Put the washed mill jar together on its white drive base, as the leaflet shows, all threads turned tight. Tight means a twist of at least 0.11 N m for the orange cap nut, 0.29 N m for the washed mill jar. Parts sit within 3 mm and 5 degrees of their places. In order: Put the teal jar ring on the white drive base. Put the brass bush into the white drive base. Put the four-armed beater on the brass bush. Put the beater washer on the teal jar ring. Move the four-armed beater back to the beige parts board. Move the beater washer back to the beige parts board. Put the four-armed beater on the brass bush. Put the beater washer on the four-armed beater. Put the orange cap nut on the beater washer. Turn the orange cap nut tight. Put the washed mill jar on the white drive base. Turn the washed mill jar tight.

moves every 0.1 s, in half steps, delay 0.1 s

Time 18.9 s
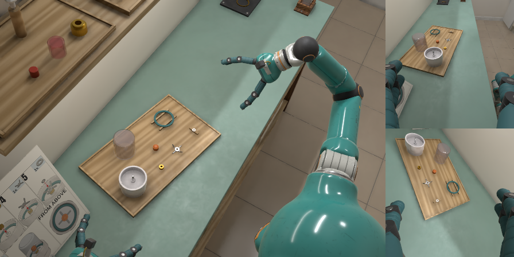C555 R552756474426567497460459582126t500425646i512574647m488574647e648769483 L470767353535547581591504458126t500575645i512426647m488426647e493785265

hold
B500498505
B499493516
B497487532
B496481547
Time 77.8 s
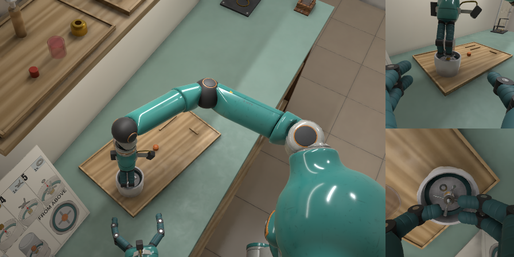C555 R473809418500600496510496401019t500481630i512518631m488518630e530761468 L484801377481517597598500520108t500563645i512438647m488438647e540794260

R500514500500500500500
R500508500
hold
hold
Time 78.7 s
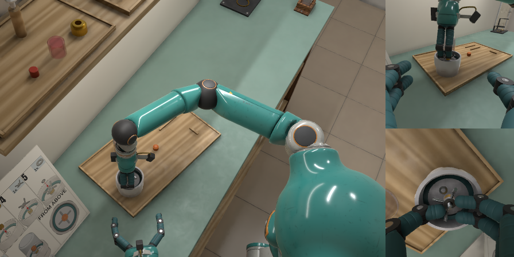C555 R473811418500600496510496401010t500487630i512514631m488514630e531763468 L484801377481517597598500520108t500563645i512438647m488438647e540794260

Rt500500498i500498498m500499499
Rt500502496i500497497m500498498
Rt500505497i500495498m500496498
hold
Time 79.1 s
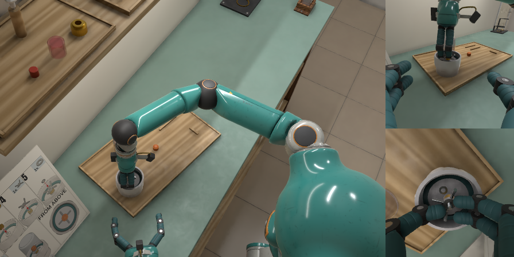C555 R473811418500600496510496401008t500486629i512513630m488512630e531763468 L484801377481517597598500520108t500563645i512438647m488438647e540794260

R500498500
R500494500i500494497
R500490500i500493496
R500486500
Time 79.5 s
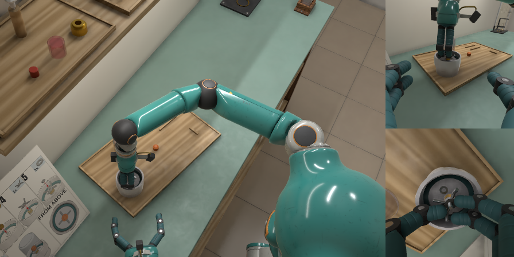C555 R473811418500600496510496401006t500488629i512514631m488508628e531762468 L484801377481517597598500520108t500563645i512438647m488438647e540794260

R500484500
R500484500
R500484500
R499484498e499484498
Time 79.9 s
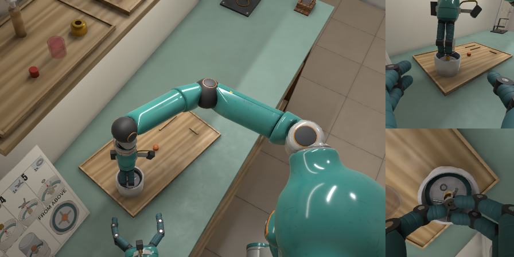C555 R473808418500600496510496401006t500488629i512513631m488508628e530761468 L484801377481517597598500520108t500563645i512438647m488438647e540794260

R499490498
hold
hold
hold
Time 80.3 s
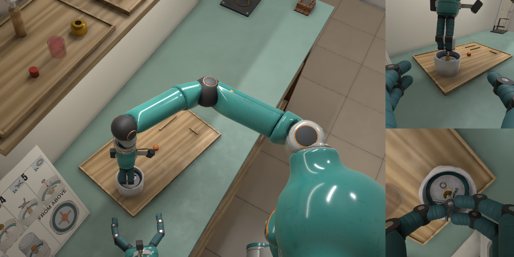C555 R473806417500600496510496401006t500488629i512513631m488508628e530759467 L484801377481517597598500520108t500563645i512438647m488438647e540794260

R514486513500502500500
R531476529
R548480550500506500500
R561494563500508500500
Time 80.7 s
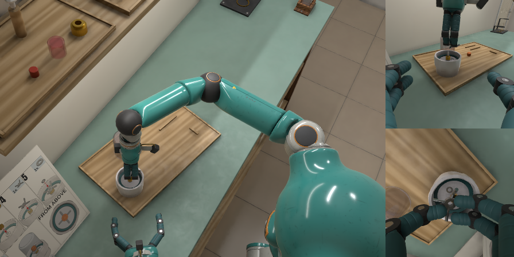C555 R477803422500600496508496400006t500488629i512513631m488508628e533758471 L484801377481517597598500520108t500563645i512438647m488438647e540794260

R567504569500512500500
R569512568500514500500
R568520567499514498500
R566528567499516498500
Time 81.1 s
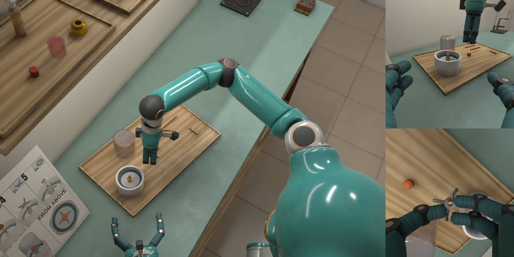C555 R492804436499600496499496400006t500488629i512513631m488508628e546757487 L484801377481517597598500520108t500563645i512438647m488438647e540794260

R562538565502516499500
R560548559502514499500e577482546
R550558549500510500500
R535564538500508500500t500504499i500492495m500499500
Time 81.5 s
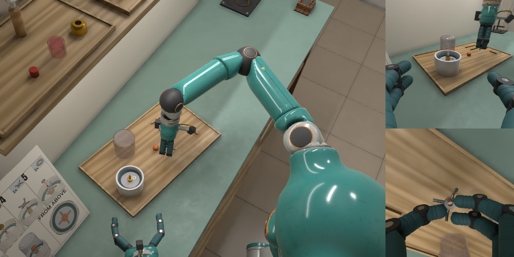C555 R505813450499600496488496401006t500488629i512513631m488508628e562755498 L484801377481517597598500520108t500563645i512438647m488438647e540794260

R521558523
R507544510
R501528502500502500500
R500518500
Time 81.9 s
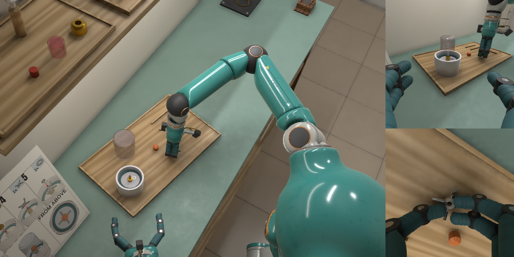C555 R509824454499600496486495401006t500487631i512512630m488507628e568756502 L484801377481517597598500520108t500563645i512438647m488438647e540794260

hold
hold
hold
Rt500503499i500496499
Rt500500501i500499500
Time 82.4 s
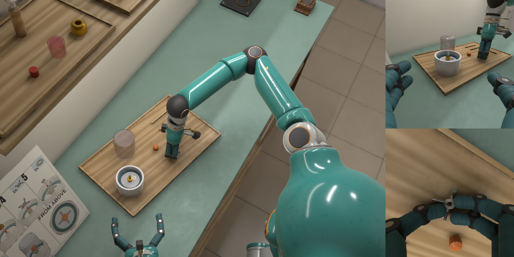C555 R509826454499600495485495401006t500487630i512513630m488507628e568756502 L484801377481517597598500520108t500563645i512438647m488438647e540794260

Rt500498500i500501500m500502500
Rt500496500i500503499m500503500
Rt500495499i500505499m500505500
Rt500494499i500506500m500508501
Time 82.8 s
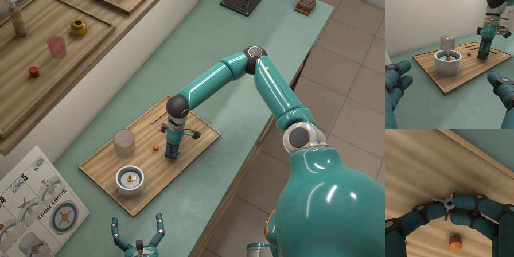C555 R509826454499600496485495401008t500485631i512514630m488509628e568756502 L484801377481517597598500520108t500563645i512438647m488438647e540794260

Ri500504501m500508502
hold
Rm500504501
hold
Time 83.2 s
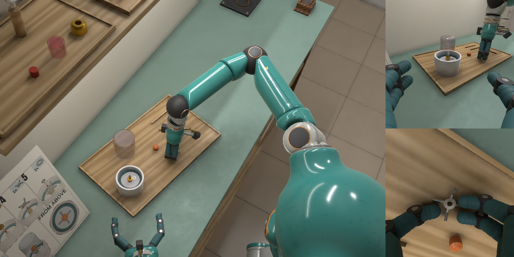C555 R509826454499600495485495401021t500480629i512519631m488517630e568756502 L484801377481517597598500520108t500563645i512438647m488438647e540794260

hold
hold
R499486498
R497462495502500499500
R493448490504500498500
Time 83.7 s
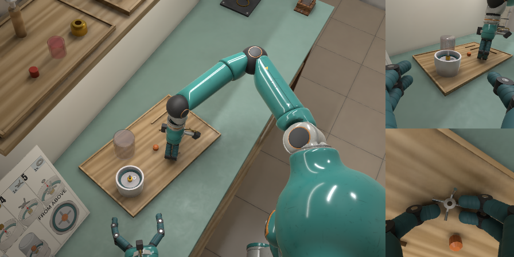C555 R508824454499600496485496401022t500479630i512519631m488519630e568755501 L484801377481517597598500520108t500563645i512438647m488438647e540794260

R491450487506498499500
R490464489506500499500
R495484494
hold
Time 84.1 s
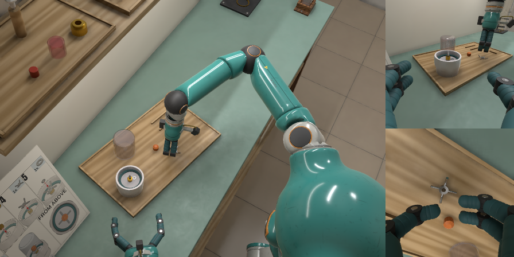C555 R507815452499600500485499401022t500479630i512519631m488519630e565754500 L484801377481517597598500520108t500563645i512438647m488438647e540794260

hold
Rt500502503i500497501m500497501
Rm500500501
Rt500502503m500505502
Rt500502503i500497501m500506502
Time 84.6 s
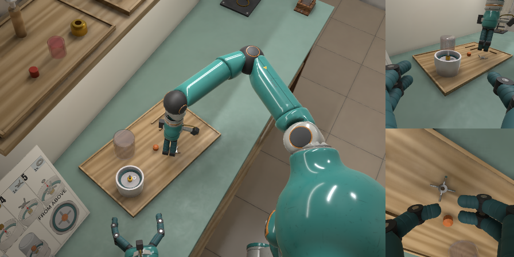C555 R507815451500600500485500401020t500481632i512517632m488518631e565755500 L484801377481517597598500520108t500563645i512438647m488438647e540794260

Rt500502503i500497501m500506502
Rt500503503m500504502
Rt500504502i500497501m500503502
Rt500504501i500497501
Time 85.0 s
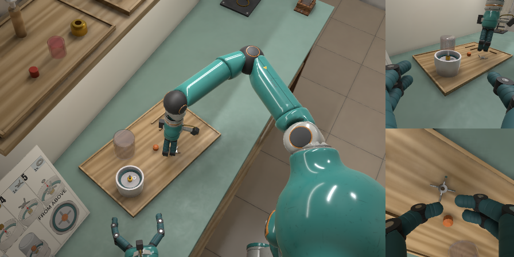C555 R507815451500600500485500401019t500483635i512514633m488524633e565755500 L484801377481517597598500520108t500563645i512438647m488438647e540794260

Rt500505500m500502502
Rt500506499i500497501m500502502
Rt500506499i500497501m500502502
Rt500505499i500497501m500502502
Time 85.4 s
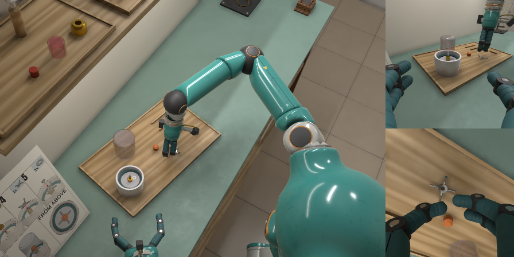C555 R507815451500600500485500401013t500489636i512511634m488527636e565755500 L484801377481517597598500520108t500563645i512438647m488438647e540794260

R500496500i500497501m500502502
R496474497i500497501m500502502
R491450491500498500500m500502501
R475438472i500497500m500503501
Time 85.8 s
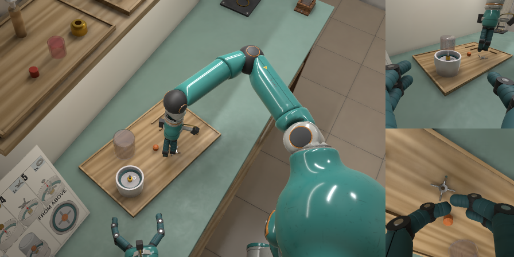C555 R506813451500600500485500401008t500493635i512508635m488530638e564754499 L484801377481517597598500520108t500563645i512438647m488438647e540794260

R457438455499496498500i500497500m500503501
R442452440499494498500e423498450
R436466432500494500500t500500501i500498501m500502501e417500439
R432480429500494500500i500499501
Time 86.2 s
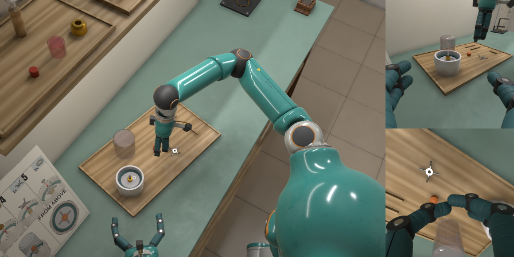C555 R498800443500600500488500401008t500494635i512505636m488532639e553753493 L484801377481517597598500520108t500563645i512438647m488438647e540794260

R432490429500494500500m500501501
R432500429i500500501m500501501
R437508433500498500500i500501501m500501501
R453520452t500499500i500501501m500502501
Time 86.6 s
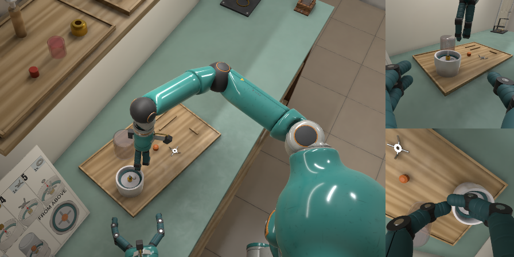C555 R484797427500600500491500400009t500493636i512505637m488534640e537755477 L484801377481517597598500520108t500563645i512438647m488438647e540794260

R470526473501498502500t500499502i500501502m500502501
R486520487t500498503m500502501
Rt500498503m500502501
Rt500498503i500501502
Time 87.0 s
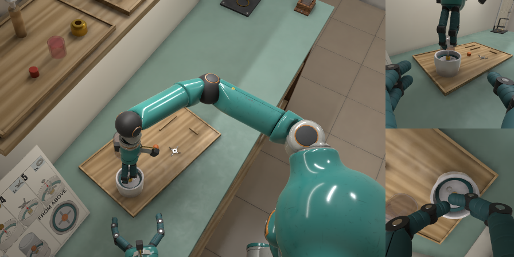C555 R476801420500600500493501400012t500492638i512506639m488536642e531757469 L484801377481517597598500520108t500563645i512438647m488438647e540794260

Rt500498503m500502501
Rt500497503i500502502m500501501
Rt500497503i500502502m500506501
Rt500497503i500502502m500502501
Rt500497502i500502502m500502501
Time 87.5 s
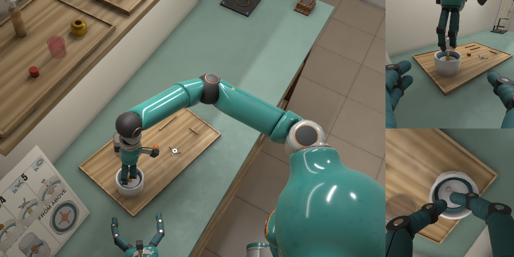C555 R476801420500600500493500400020t500487644i512508642m488540643e531757469 L484801377481517597598500520108t500563645i512438647m488438647e540794260

Ri500502501m500501501
Ri500502502
Ri500502502m500501501
Rm500502501
Ri500502502
Ri500502502m500502501
Rm500502501
Rm500502501
Ri500501500m500502501
Rt500503501i500497500m500506500
Rm500502501
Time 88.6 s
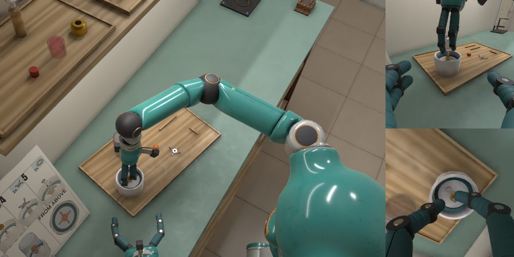C555 R476801420500600500493500400028t500485645i512514647m488546646e531757469 L484801377481517597598500520108t500563645i512438647m488438647e540794260

Rt500504501m500502501
Rt500504500m500501501
Rm500502501
Rm500503500
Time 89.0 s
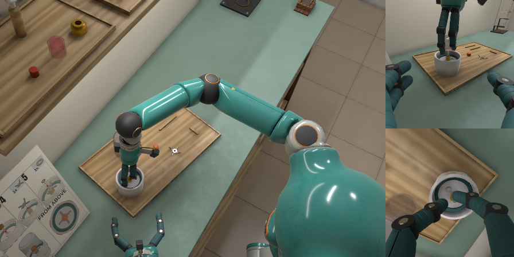C555 R476801420500600500493500400024t500490646i512511647m488550647e531757469 L484801377481517597598500520108t500563645i512438647m488438647e540794260

hold
Rm500503500
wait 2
R501504502498502501500m500505501
R499508503498504501500m500505501
R499510503497504499500m500505501
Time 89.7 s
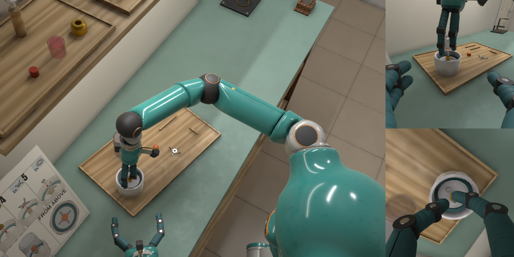C555 R476802420500600500492500400026t500491646i512511647m488556648e532758469 L484801377481517597598500520108t500563645i512438647m488438647e540794260

R501510502497504499500m500506500
R501508502498504501500m500506500
R499506503498502501500m500507500
Rm500507499
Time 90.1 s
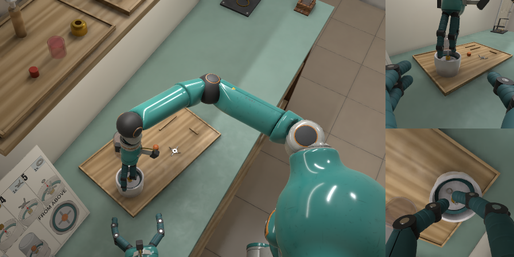C555 R476804420500600498489498401029t500491646i512511647m488564648e532759470 L484801377481517597598500520108t500563645i512438647m488438647e540794260

R500502500m500507499
Rm500507499
Rm500505499
hold
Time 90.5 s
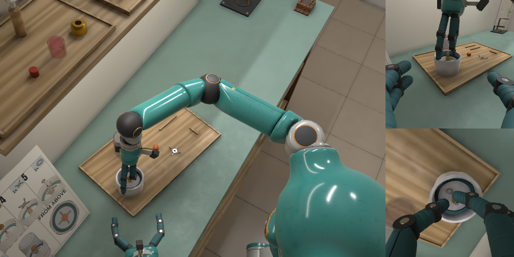C555 R476804420500600498489498401034t500491646i512511647m488574647e532759471 L484801377481517597598500520108t500563645i512438647m488438647e540794260

R501504497
R501510497503502501500
R501516497
R500518500
R500518500
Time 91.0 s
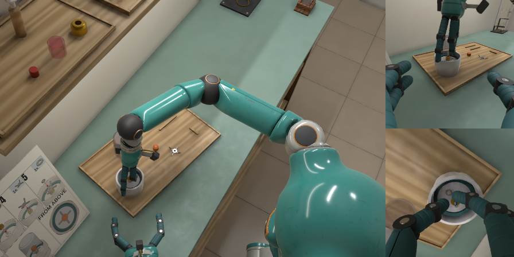C555 R477806420499600499488499401034t500491646i512511647m488574647e532760470 L484801377481517597598500520108t500563645i512438647m488438647e540794260

R500516500
R500514500
R500512500
R500510500
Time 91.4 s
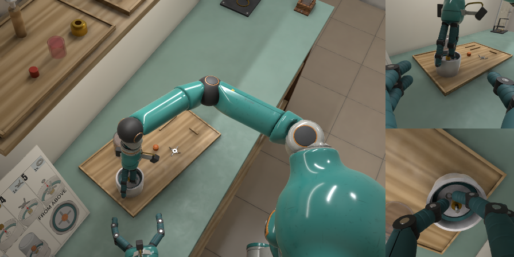C555 R477810420499600499488499401034t500491646i512511647m488574647e532762471 L484801377481517597598500520108t500563645i512438647m488438647e540794260

R500508500
hold
hold
Rt500505497i500495498
Rt500506497
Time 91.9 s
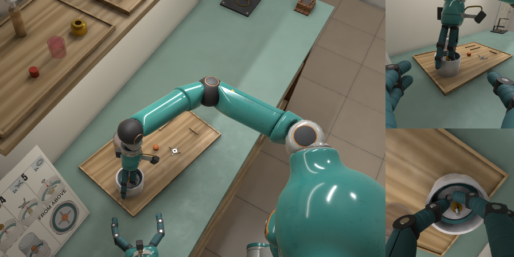C555 R476811420499600499488499401034t500491646i512511647m488574647e532762471 L484801377481517597598500520108t500563645i512438647m488438647e540794260

Rt500507497i500495498
Rt500501500i500496499
R500500500t500499500i500495498
Rt500497501
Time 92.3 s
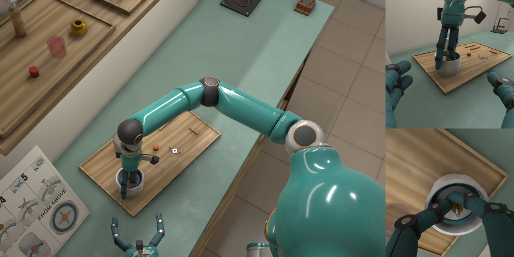C555 R477811420499600499488499401028t500495644i512508646m488574647e532763471 L484801377481517597598500520108t500563645i512438647m488438647e540794260

Rt500497502i500495498
Ri500495498
Rt500500501
Rt500501500
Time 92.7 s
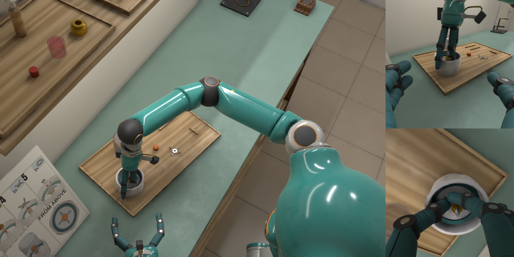C555 R476811420499600499488499401029t500492645i512504644m488574647e532763471 L484801377481517597598500520108t500563645i512438647m488438647e540794260

Rt500503498
hold
Ri500498499
R500500500t500504497
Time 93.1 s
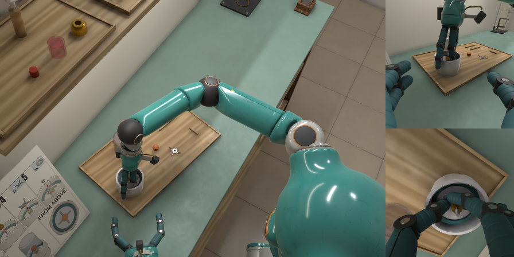C555 R477811420499600499488499401029t500493645i512504645m488574647e532763471 L484801377481517597598500520108t500563645i512438647m488438647e540794260

R500498500t500505497
R500496500t500506497
R500492500t500505499
R500490500
